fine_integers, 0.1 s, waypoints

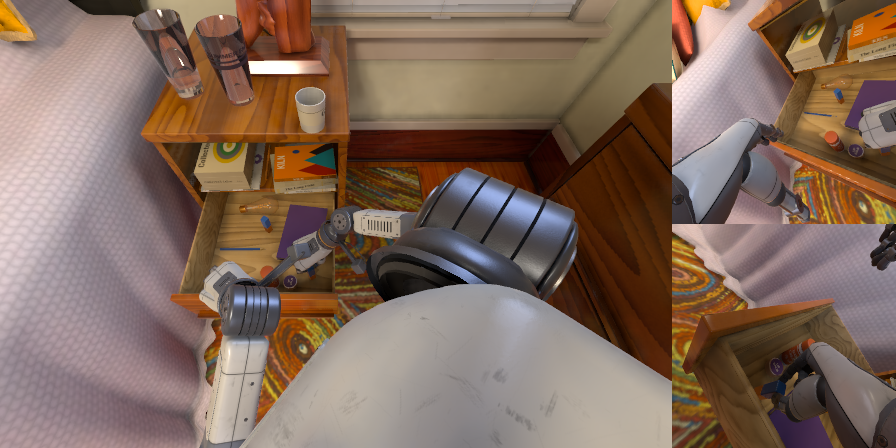R 321 -226 76, 12 -6 -99, 42 91 0, 5, tips 15 32 124, 15 61 125, 6 44 69, -10 40 61, -21 40 55. L 318 -64 260, 0 0 -100, -100 0 0, 96, tips 15 12 123, 21 -106 124, 4 -106 125, -13 -107 122, -28 -104 102. Head -50 60. Camera 83 -52 799, 32 -39 -86, -77 -64 0
32066,-22609,7649,6558,29422,-461,519,1508,3240,12399,1542,6112,12532,630,4406,6912,-955,4026,6076,-2074,4012,5493,31808,-6372,26017,22213,-22215,0,9600,1505,1197,12309,2111,-10564,12424,400,-10617,12531,-1256,-10692,12153,-2815,-10435,10223,-8797,10395

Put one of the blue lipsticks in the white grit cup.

32070,-22581,7752,6592,29389,-450,0,1602,4606,11999,1749,4795,12111,627,4403,6703,-959,4025,5871,-2072,4007,5318,31803,-6381,26113,22213,-22215,-4,9600,1505,1197,12309,2111,-10564,12424,400,-10617,12531,-1256,-10692,12153,-2815,-10435,10223,-8797,10543
